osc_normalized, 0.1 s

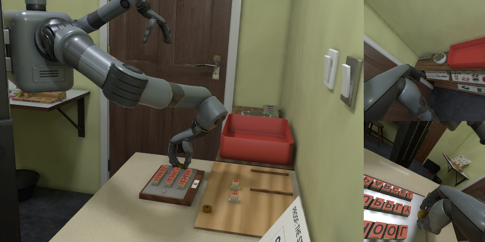R 411 -344 38, 0 -1 -100, -37 93 -1, 21, tips 17 27 123, 25 66 125, 6 65 125, -13 40 66. L 588 148 413, 0 0 -100, -100 0 0, 96, tips 17 13 122, 29 -106 123, 6 -107 125, -18 -107 121. Camera -250 -1318 506, 54 80 -26, 83 -55 5

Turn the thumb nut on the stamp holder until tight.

[0.000, 0.000, 0.000, 0.000, 0.000, -0.282, 0.57, 0.000, 0.000, 0.000, -0.001, 0.022, -0.001, 0.000, -0.016, 0.002, 0.000, 0.000, 0.000, 0.000, 0.000, 0.000, 0.000, 0.000, 0.000, -1.00, 0.000, 0.000, 0.000, 0.000, 0.000, 0.000, 0.000, 0.000, 0.000, 0.000, 0.000, 0.000]
